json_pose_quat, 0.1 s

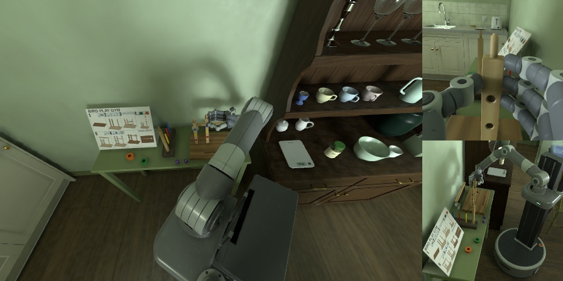R 301 -498 1026, 83 56 0, 56 -83 0, 22, tips 0 -24 175, 30 21 178, 0 22 178, -30 21 178. Base. Head -62 52. Camera -25 90 1693, 29 -54 -79, -88 -47 0
{"arm": {"position": [0.301, -0.498, 1.026], "rotation": [0.208, -0.677, -0.208, -0.674], "gripper": 0.022, "thumb": [0.000, -0.024, 0.175], "index": [0.030, 0.021, 0.178], "middle": [0.000, 0.022, 0.178], "ring": [-0.030, 0.021, 0.178]}, "base": [0.000, 0.000, 0.000], "head": [-1.082, 0.909]}

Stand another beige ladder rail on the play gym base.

{"arm": {"position": [0.301, -0.498, 1.009], "rotation": [0.208, -0.678, -0.207, -0.674], "gripper": 0.007, "thumb": [0.000, -0.001, 0.165], "index": [0.030, 0.006, 0.173], "middle": [0.000, 0.009, 0.173], "ring": [-0.030, 0.006, 0.173]}, "head": [-1.081, 0.909]}
